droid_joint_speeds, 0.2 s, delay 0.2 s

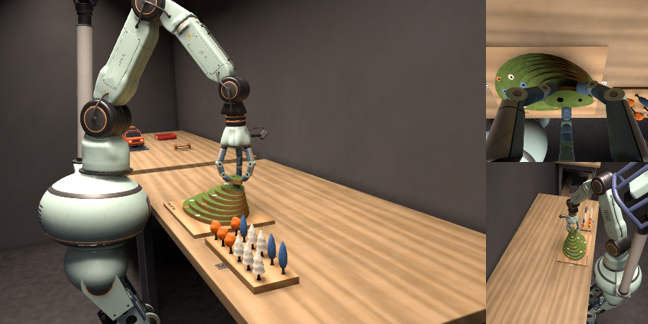R joints 40 19 119 6 38 76, 312 -271 116, 0 0 -100, -51 -86 0, 39, tips 0 -26 145, 21 13 145, -28 15 147. Torso joints 305. Base. Camera -160 -1427 397, 38 90 -19, 92 -40 -4

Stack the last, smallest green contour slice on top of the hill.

[-0.01, 0.07, 0.00, 0.01, -0.07, 0.00, 0.84, 0.000, 0.000, 0.000, 0.000, 0.000, 0.000, 0.000, 0.000, 0.000, 0.000, 0.000, 0.000, 0.00]
